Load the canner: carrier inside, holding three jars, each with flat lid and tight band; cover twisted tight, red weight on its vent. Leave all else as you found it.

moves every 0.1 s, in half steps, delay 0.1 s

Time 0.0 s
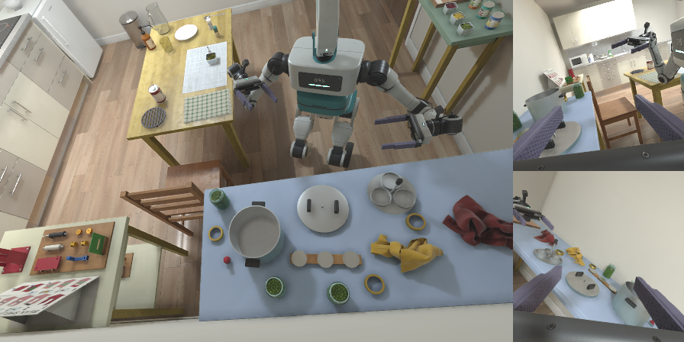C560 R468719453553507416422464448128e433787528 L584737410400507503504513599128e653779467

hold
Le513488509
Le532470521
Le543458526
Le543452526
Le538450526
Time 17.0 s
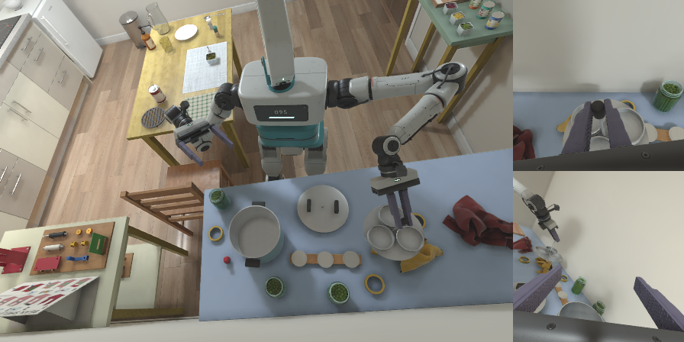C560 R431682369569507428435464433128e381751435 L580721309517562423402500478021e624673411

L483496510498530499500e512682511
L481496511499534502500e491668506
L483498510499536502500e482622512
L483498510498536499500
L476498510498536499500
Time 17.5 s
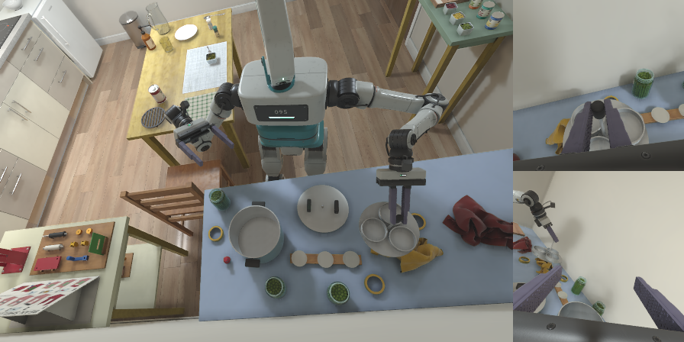C560 R431682369569507428435464433128e382751435 L575721312490562422401499513021e624715416

L474496507498536499500
L472496505498536499500
L469496506498536499500
L464496503498536499500
L461496498498536499500
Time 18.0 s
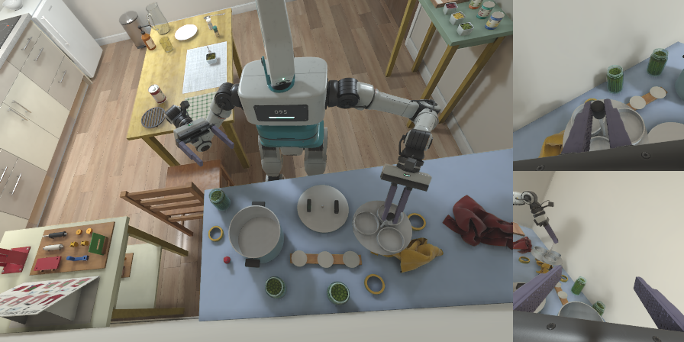C560 R431682369569507428435464433128e382751435 L567720314464562430411500546021e623718416

L456496497500536500500
L450496495500536500500
L448496491498534499500
L451496494498530499500e495472461
L450494495500526500500
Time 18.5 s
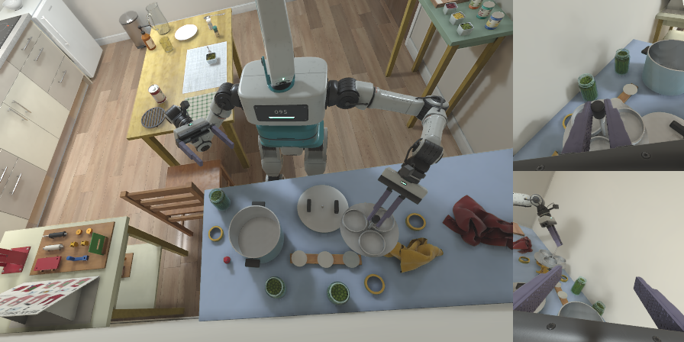C560 R431682369569507428435464433128e382751435 L555720312444562445430500571021e625707411

L431492499499526502500
L411492503497526501500
L400490509499520502500
L394488511499512502500
L394490511
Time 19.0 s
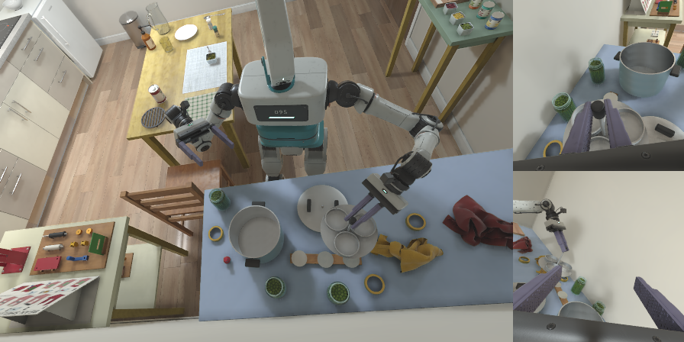C560 R431682369569507428435464433128e381751435 L532719313432562460449500586021e614717391

L395490509
L395490509
L395490509
L395492509
L395492509
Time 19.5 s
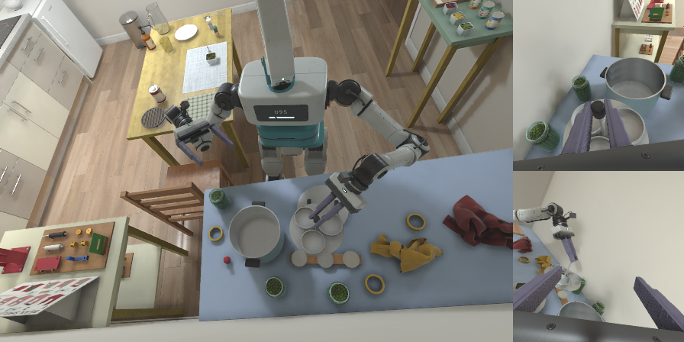C560 R431682369569507428435464433128e381751435 L506718315432562460449501586021e602719377

L394494511
L395496509
L395500509
L395502509
L398506508
